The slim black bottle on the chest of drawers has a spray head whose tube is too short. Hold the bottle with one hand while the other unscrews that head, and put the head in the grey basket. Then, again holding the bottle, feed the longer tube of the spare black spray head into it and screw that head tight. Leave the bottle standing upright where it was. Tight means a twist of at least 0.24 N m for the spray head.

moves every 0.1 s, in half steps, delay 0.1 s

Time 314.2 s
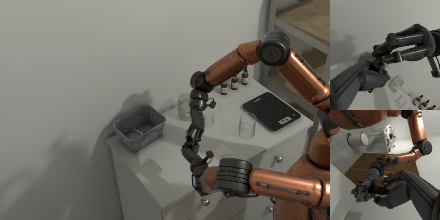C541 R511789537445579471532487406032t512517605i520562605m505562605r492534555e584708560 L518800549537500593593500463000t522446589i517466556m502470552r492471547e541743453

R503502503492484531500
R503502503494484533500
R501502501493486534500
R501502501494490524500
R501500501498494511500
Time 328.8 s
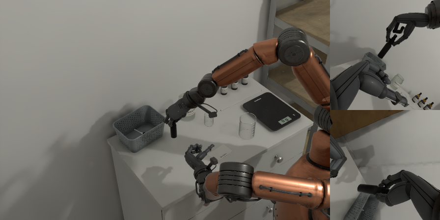C541 R494781550476589539414499449013t513525605i520551606m505550605r492536547e589697543 L522800538537500593593500463030t521511603i517470590m505468588r492470585e541740445

R470586524499500501500 L522500441
R481590515t502517494i498487495m500495497 L522500439
R490590507m500495498 L521500440
R497584503 L521498446
R500574500 L520498450
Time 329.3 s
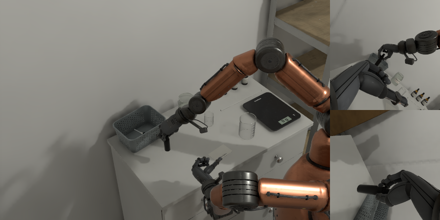C541 R488805554476589538414498450012t512525604i521550606m505550605r492536547e577712552 L528800522537500593593500463030t521511603i517470590m505468588r492470585e543737434

R500562500 L516500457
R501552499 L512500467
R503542500 L508500483
R501530499499498501500
R501516501
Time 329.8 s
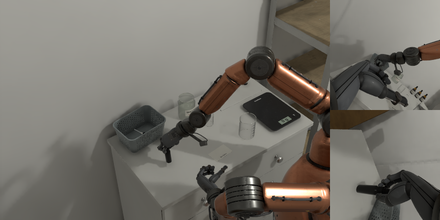C541 R488818554475589538414497449012t512525604i521550606m505550605r492536547e572720556 L530800515537500593593500463029t521511603i517470590m505468588r492470585e544735429

R501506501500500500500
Rt504516495i496487495
hold
hold
R500502500
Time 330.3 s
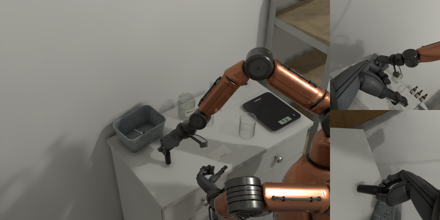C541 R488819554475589538414497449013t513525604i520550606m505550605r492536547e572721557 L530800515537500593593500463029t521511603i517470590m505468588r492470585e544735429

R500506500
R500508500
R500508500
R501508499
R501508499
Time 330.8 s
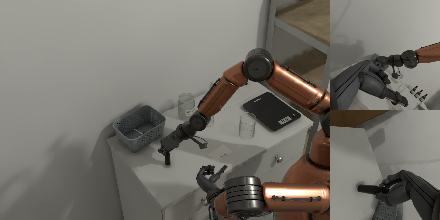C541 R488822554475589538414497449013t513525604i520550606m505550605r492536547e571723557 L530800515537500593593500463029t521511603i517470590m505468588r492470585e544735429

R500508500
R500508500
R501498499t503517495
R503498500t503518494i498486494
hold
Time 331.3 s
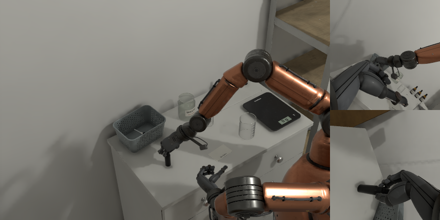C541 R488822553475589538414497449013t513525604i520550606m505550605r492536547e571723557 L530800515537500593593500463029t521511603i517470590m505468588r492470585e544735429

R500500500
hold
hold
Rt503515496i497489496m500496498
Rt501506499i499496499m500498500
Rt500499500i500501500m500501500
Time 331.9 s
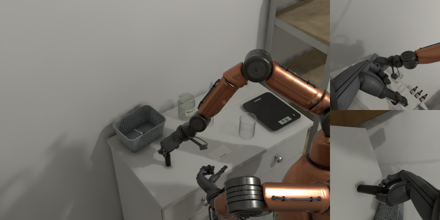C541 R488822554475589538414497449013t512525604i520550606m505550605r492536547e571723557 L530800515537500593593500463029t521511603i517470590m505468588r492470585e544735429

Rt500497500i501503500m500503500
Rt500496500i500505500m500505500
Rt501488499i501514499m500515499r500499503
Rt501491500i499512500m500512500r500498505
Rt500495500i499508500r500498506
